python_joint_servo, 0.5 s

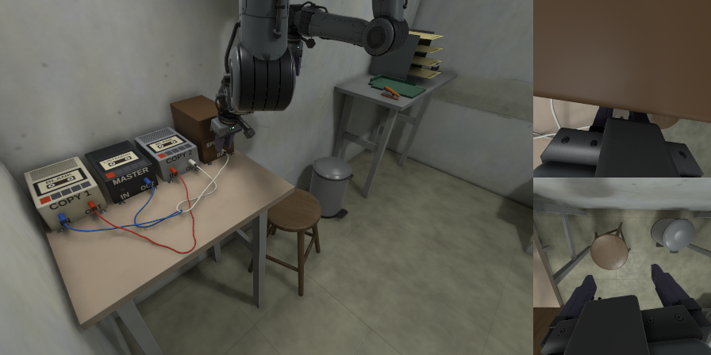R joints -20 -5 14 118 1 -97 -16, 302 -319 219, 0 0 -100, 0 -100 0, 94. L joints -10 14 -43 87 13 -53 22, 325 77 64, 34 -7 -94, -20 -98 1, 28. Torso joints 698. Base. Camera -238 646 533, 44 -66 -61, -82 -57 3
right.servo_j([-0.351, -0.092, 0.249, 2.060, 0.011, -1.698, -0.276])
right.gripper.move(0.094)
left.servo_j([-0.179, 0.237, -0.750, 1.522, 0.229, -0.918, 0.380])
left.gripper.move(0.028)
torso.move(0.698)
base.move(0.000, 0.000, 0.000)

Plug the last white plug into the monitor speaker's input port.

right.servo_j([-0.351, -0.092, 0.249, 2.059, 0.011, -1.697, -0.276])
left.servo_j([-0.287, 0.326, -0.769, 1.820, 0.296, -1.186, 0.337])
left.gripper.move(0.068)
